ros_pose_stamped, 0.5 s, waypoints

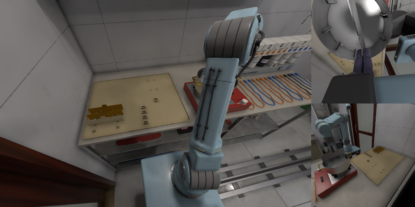R 468 -317 287, 0 0 -100, -100 1 0, 2. Base. Head -12 51. Camera 15 169 648, 62 -13 -77, -21 -98 0
pose: {position: {x: 0.4679, y: -0.3167, z: 0.2866}, orientation: {x: -0.704, y: 0.710, z: 0.000, w: 0.002}}
gripper: {position: 0.0019}
base: {forward: 0.0000, left: 0.0000, turn_left: 0.000}
head: {pan: -0.208, tilt: 0.882}

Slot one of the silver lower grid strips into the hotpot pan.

pose: {position: {x: 0.4604, y: -0.3167, z: 0.2512}, orientation: {x: -0.704, y: 0.710, z: 0.000, w: -0.006}}
gripper: {position: 0.0000}
